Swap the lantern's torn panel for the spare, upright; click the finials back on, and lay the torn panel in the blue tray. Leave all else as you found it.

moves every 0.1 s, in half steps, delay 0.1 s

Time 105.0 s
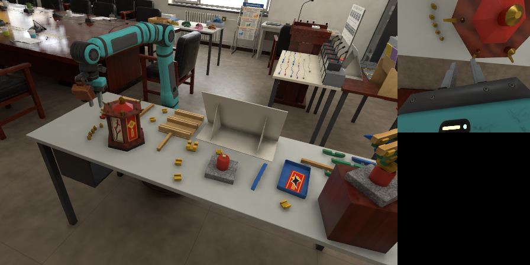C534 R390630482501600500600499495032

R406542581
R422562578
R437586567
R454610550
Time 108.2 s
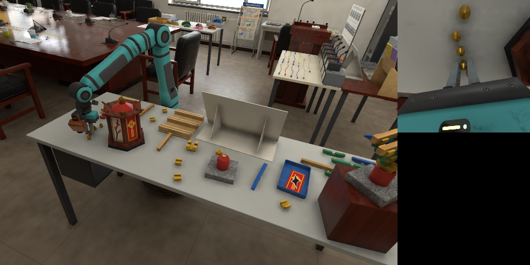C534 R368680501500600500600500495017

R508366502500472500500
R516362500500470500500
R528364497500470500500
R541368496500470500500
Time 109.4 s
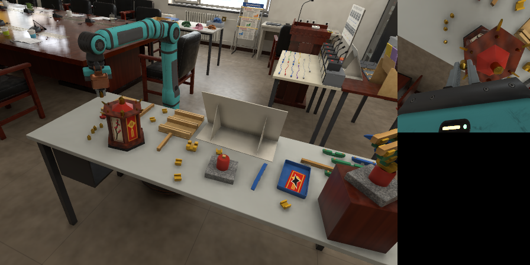C534 R396623497500600500589500545017

R636478483499470497500
R635492484499470497500
R625520485499470497500
R608544487500472500500
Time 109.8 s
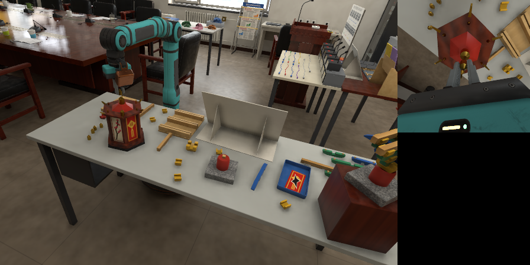C534 R420618494500600500579500561017

R573558491500478497500
R541558497500484497500
R514540500499490499500
hold
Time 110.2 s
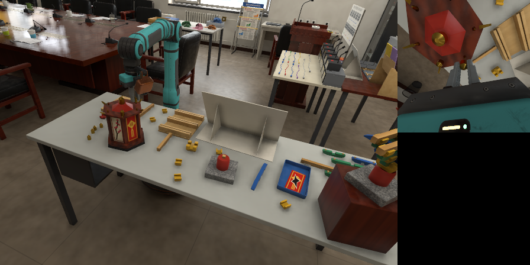C534 R434627492500600500570500572017

hold
hold
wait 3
R500500503
hold
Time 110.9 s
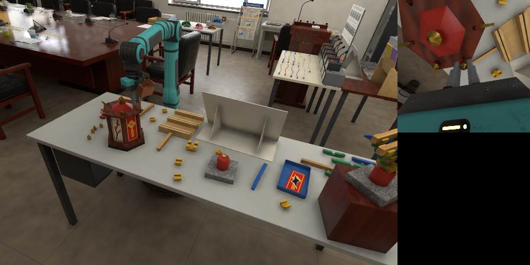C534 R435629492500600500568500573017

hold
hold
R500506500
R500516500
R501524501
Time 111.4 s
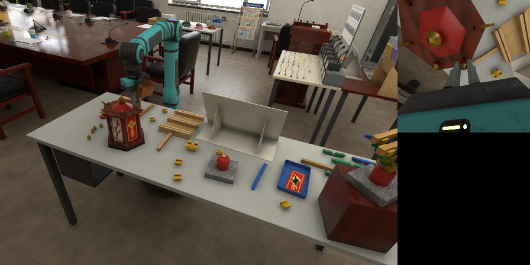C534 R435630492500600500568500573017

R500524503
R500522503
R500522503
R501518501
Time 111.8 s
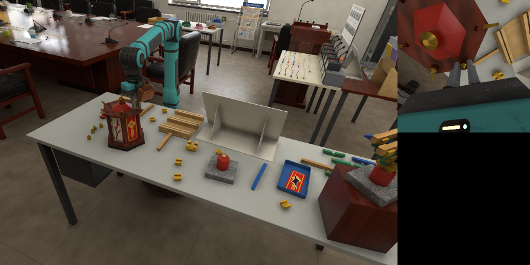C534 R435635492500600500568500573017

R501516501
R501516501
R501518501
hold
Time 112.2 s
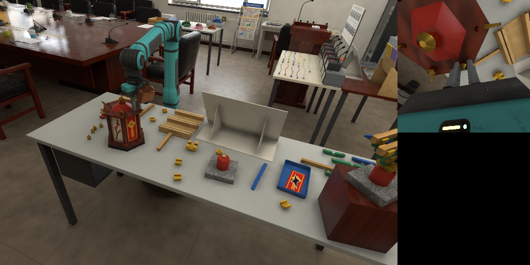C534 R435636492500600499568501573017

hold
hold
hold
hold
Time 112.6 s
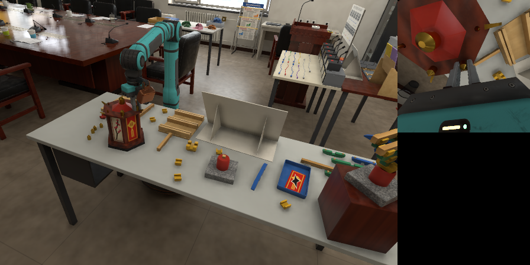C534 R435637492500600499568501573017

R500506503
R500502503501500499515
R500500503
hold
hold
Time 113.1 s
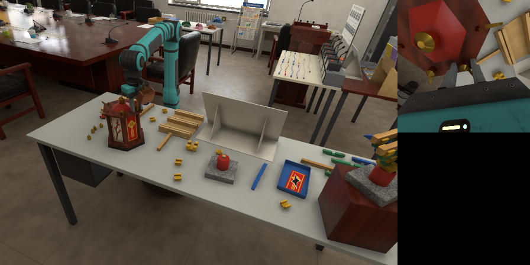C534 R435638492500600500568500573032

R501492501
R501470501500502500500
R496444498500504500500
R475430493499512501500
